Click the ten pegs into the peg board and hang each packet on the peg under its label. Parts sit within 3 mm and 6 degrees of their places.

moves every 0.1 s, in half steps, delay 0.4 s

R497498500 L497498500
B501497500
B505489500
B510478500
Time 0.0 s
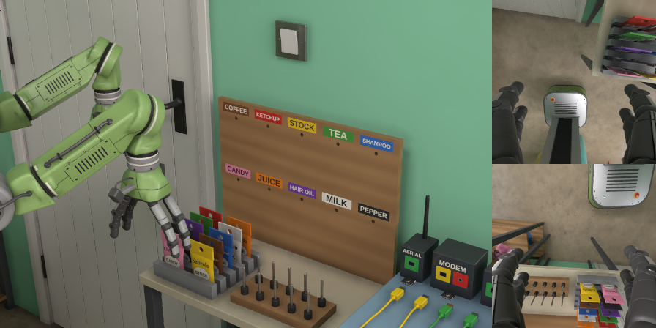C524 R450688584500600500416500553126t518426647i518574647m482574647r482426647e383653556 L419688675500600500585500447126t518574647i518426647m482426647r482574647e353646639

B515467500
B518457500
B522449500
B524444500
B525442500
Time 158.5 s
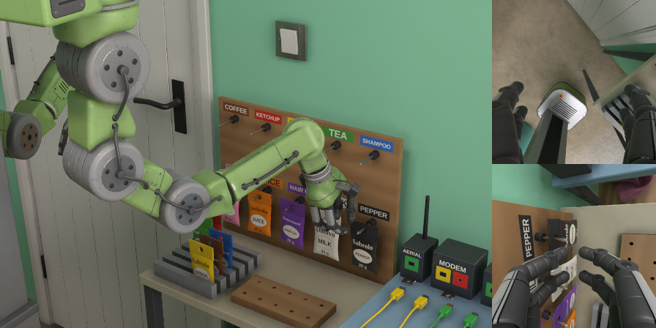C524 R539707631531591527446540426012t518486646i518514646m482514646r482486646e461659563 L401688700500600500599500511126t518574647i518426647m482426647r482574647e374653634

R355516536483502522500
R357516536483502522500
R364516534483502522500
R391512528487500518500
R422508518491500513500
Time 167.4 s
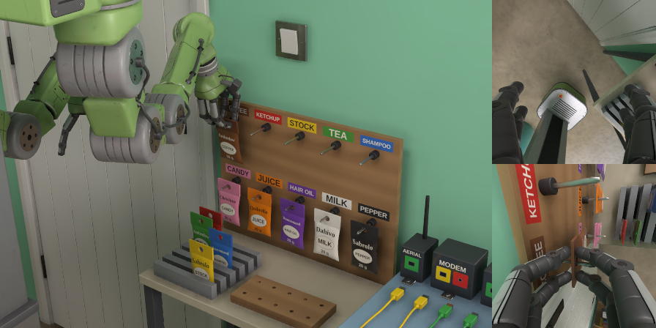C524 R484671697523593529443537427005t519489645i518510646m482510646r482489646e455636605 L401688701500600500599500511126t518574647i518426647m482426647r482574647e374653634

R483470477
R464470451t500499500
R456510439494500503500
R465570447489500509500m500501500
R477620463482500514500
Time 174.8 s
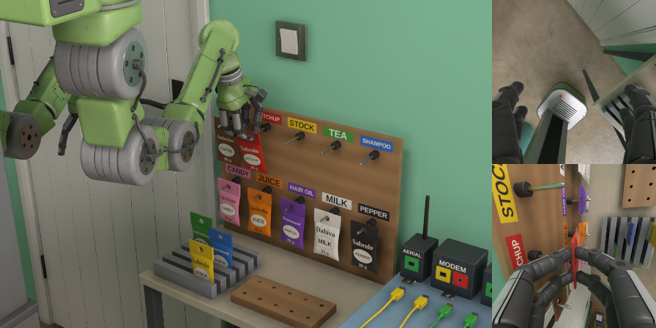C524 R497671675520594526442533426000t518493646i518507646m482508646r482494646e460642592 L401688701500600500599500511126t518574647i518426647m482426647r482574647e374653634

R514500515508500494500
R512500514508500494500
R507500507
R503498503
R500498500503500500500
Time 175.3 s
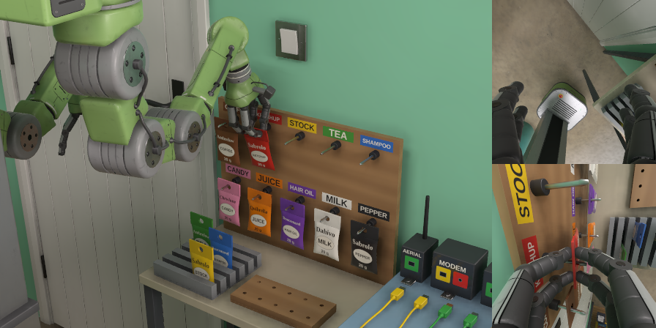C524 R502671680522594527442535426000t518493646i518507646m482508646r482494646e462640596 L401688701500600500599500511126t518574647i518426647m482426647r482574647e374653634

hold
R498498496
Rt500506497i500492496m500491496r500508496
Rt500502499i500497499m500497499r500503499
Rt500499500i500501500m500501500r500499500
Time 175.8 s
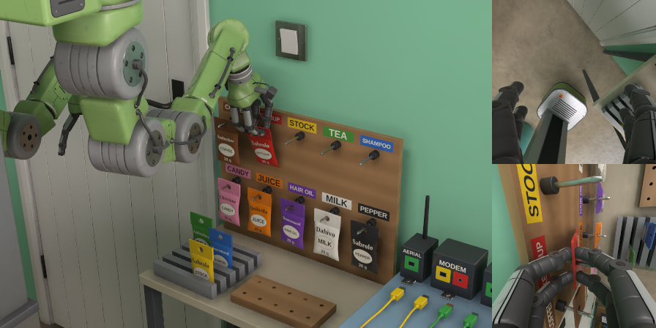C524 R503671682523593530443538427000t518493646i518507646m482508646r482494646e462641596 L401688701500600500599500511126t518574647i518426647m482426647r482574647e374653634

Rt500498500i500501500r500499500
Rt500498500i500502500m500502500r500498500
hold
hold
hold
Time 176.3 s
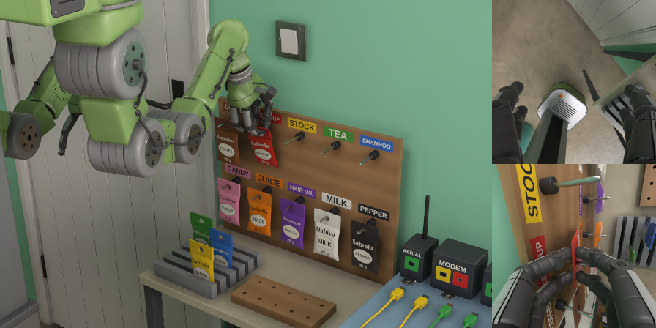C524 R503671682523593530443538427002t518491646i518509646m482510646r482492646e462641596 L401688701500600500599500511126t518574647i518426647m482426647r482574647e374653634

hold
hold
Rt500499500i500501500r500498500
hold
Rm500501500
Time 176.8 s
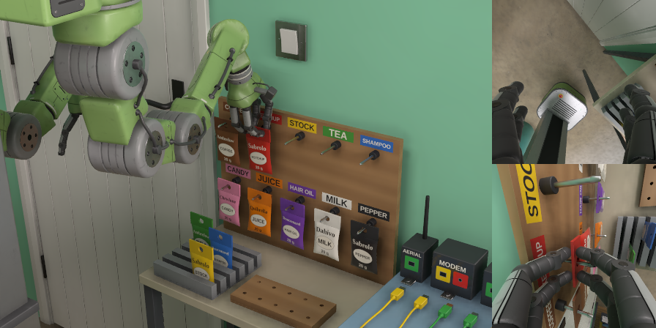C524 R503671682523593530443538427005t518490646i518510646m482511646r482490646e462641596 L401688701500600500599500511126t518574647i518426647m482426647r482574647e374653634

Rt500497500i500503500m500503500r500497500
Rr500497500
hold
hold
R498490493
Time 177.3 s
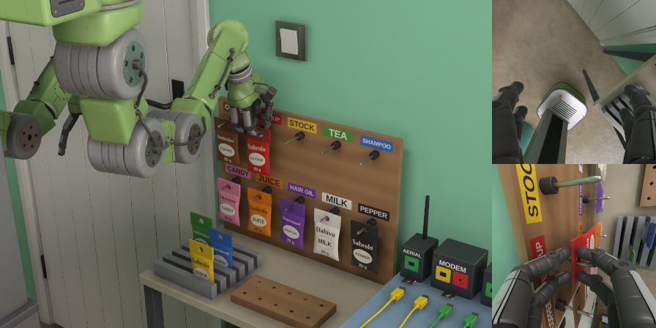C524 R503671682523593530443538427007t518488646i518512646m482512646r482488646e462641596 L401688701500600500599500511126t518574647i518426647m482426647r482574647e374653634

R495478490i500501500
R480470471
R459472447497500500500
R442508426493500505500
R436554418486500509500
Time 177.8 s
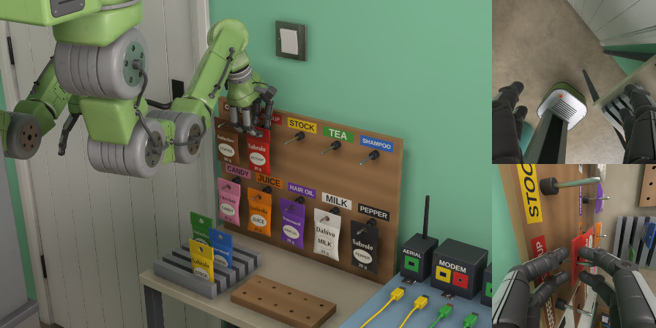C524 R503670681523593530443538427012t518486646i518514646m482514646r482486646e462641596 L401688701500600500599500511126t518574647i518426647m482426647r482574647e374653634

R436594418482500514500
R439610424480502517500
R441616428480502517500
R443616429480500517500
R444614428480500517500
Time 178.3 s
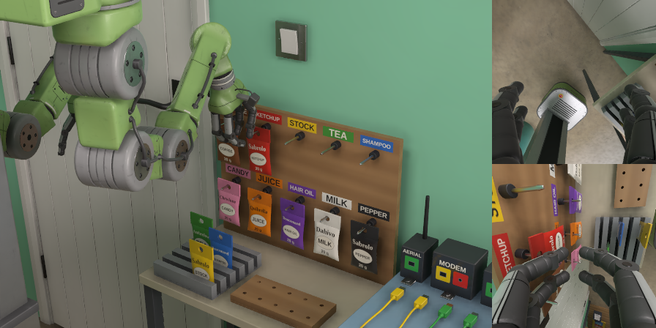C524 R489676664518595524441530425012t518486646i518514646m482514646r482486646e455648583 L401688701500600500599500511126t518574647i518426647m482426647r482574647e374653634

R443610429480500517500
R452592440484500512500
R465566455488500508500
R480538474492500506500
hold
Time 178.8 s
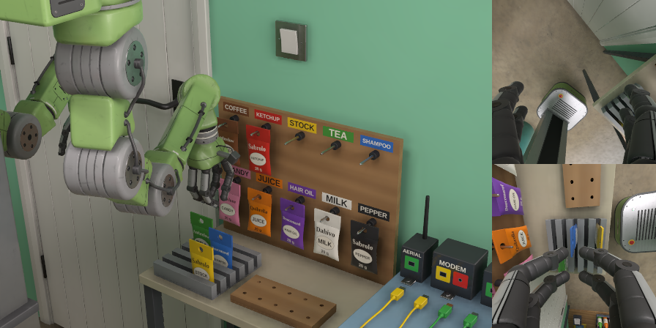C524 R474706646505600506438508422012t518486646i518515646m482514646r482486646e450658570 L401688701500600500599500511126t518574647i518426647m482426647r482574647e374653634

hold
hold
hold
hold
R500518497
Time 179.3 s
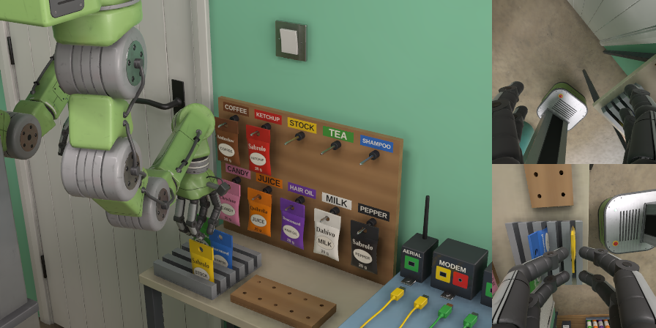C524 R469715640500600500438500422012t518486646i518515646m482514646r482486646e448660566 L401688701500600500599500511126t518574647i518426647m482426647r482574647e374653634

R501536499
R501546499
R500542500
R499526499
hold
R501498499
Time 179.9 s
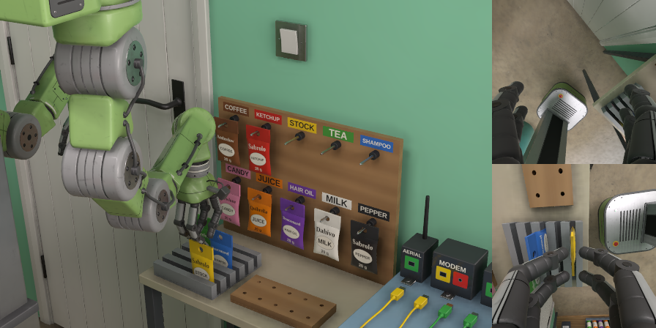C524 R469720640500600499438499422012t518486646i518515646m482514646r482486646e448662566 L401688701500600500599500511126t518574647i518426647m482426647r482574647e374653634

hold
Rt500501500i500498500m500498500r500503500
Rt500504500i500496500m500496500r500505500
hold
Rt500504500i500496500m500496500r500505500
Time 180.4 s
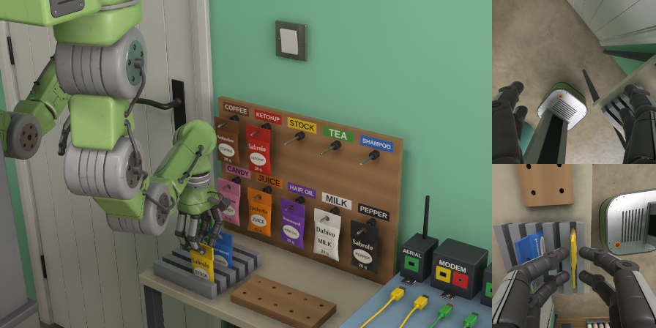C524 R469725640500600500438500422012t518486646i518515646m482514646r482486646e448663566 L401688701500600500599500511126t518574647i518426647m482426647r482574647e374653634

Rt500504500i500496500m500496500r500505500
Ri500496500m500496500r500505500
Rt500504500i500495500m500501500r500500499
Rt500501499i500497498m500496498r500504498
Rt500504498i500492496m500491496r500509496
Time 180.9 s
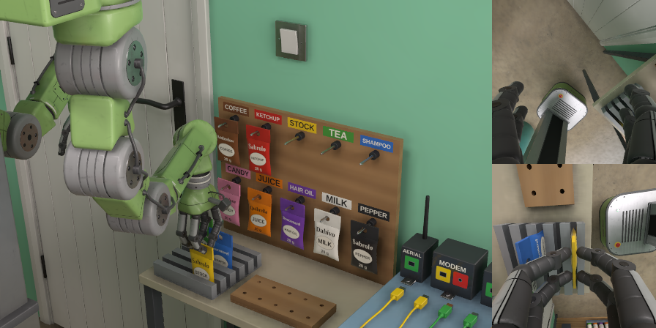C524 R469725640500600500438500422004t518490646i518510646m482510646r482491647e448663566 L401688701500600500599500511126t518574647i518426647m482426647r482574647e374653634

Rt500507496i500488494m500486494r500514494
Rt500508496
hold
R499496499
R499476499
